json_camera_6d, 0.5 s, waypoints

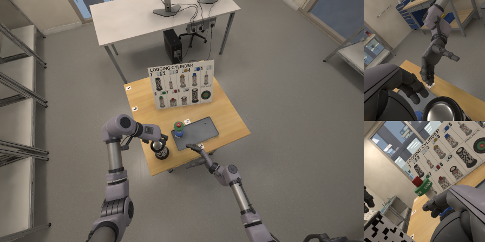R 34 194 784, -99 4 15, 3 -91 41, 96, tips 15 -12 123, 26 105 124, 5 106 125, -16 106 122, -40 102 103. L -132 106 719, 0 41 91, -100 2 -1, 69, tips 15 -5 124, 24 -89 125, 5 -88 125, -11 -40 66, -27 -37 59. Base. Head -11 66. Camera 1802, 0 -41 -91
{"right": {"position": [0.034, 0.194, 0.784], "rotation": [-0.154, -0.414, -0.897, 0.027, -0.909, 0.415], "gripper": 0.096, "thumb": [0.015, -0.012, 0.123], "index": [0.026, 0.105, 0.124], "middle": [0.005, 0.106, 0.125], "ring": [-0.016, 0.106, 0.122], "little": [-0.040, 0.102, 0.103]}, "left": {"position": [-0.132, 0.106, 0.719], "rotation": [0.021, 0.912, -0.410, -1.000, 0.019, -0.009], "gripper": 0.069, "thumb": [0.015, -0.005, 0.124], "index": [0.024, -0.089, 0.125], "middle": [0.005, -0.088, 0.125], "ring": [-0.011, -0.040, 0.066], "little": [-0.027, -0.037, 0.059]}, "base": [0.000, 0.000, 0.000], "head": [-0.198, 1.149]}

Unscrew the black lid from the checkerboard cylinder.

{"right": {"position": [0.034, 0.194, 0.784], "rotation": [-0.154, -0.414, -0.897, 0.026, -0.909, 0.415], "gripper": 0.096, "thumb": [0.015, -0.012, 0.124], "index": [0.026, 0.105, 0.125], "middle": [0.005, 0.106, 0.125], "ring": [-0.016, 0.106, 0.122], "little": [-0.040, 0.102, 0.103]}, "left": {"position": [-0.132, 0.106, 0.719], "rotation": [0.021, 0.912, -0.410, -1.000, 0.019, -0.009], "gripper": 0.096, "thumb": [0.015, 0.011, 0.123], "index": [0.026, -0.105, 0.124], "middle": [0.005, -0.106, 0.125], "ring": [-0.015, -0.103, 0.122], "little": [-0.039, -0.101, 0.104]}, "base": [0.000, 0.000, 0.000], "head": [-0.198, 1.148]}
